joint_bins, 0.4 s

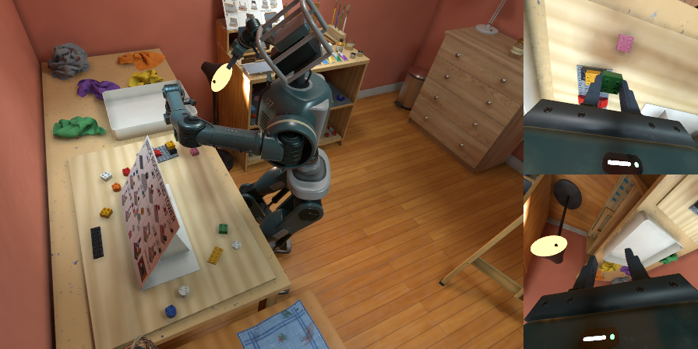R joints 118 106 -84 138 -91 97 -135, 309 -413 288, 47 -12 -88, 25 97 0, 50. L joints 91 0 -98 67 -85 84 -81, 491 -60 121, -1 0 -100, -53 85 1, 31. Torso joints 381. Base. Camera 135 1046 1037, -1 -71 -71, -100 -6 7

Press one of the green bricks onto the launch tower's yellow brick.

128 128 128 128 128 128 128 115 128 129 128 129 128 128 128 2 128 156 89 142
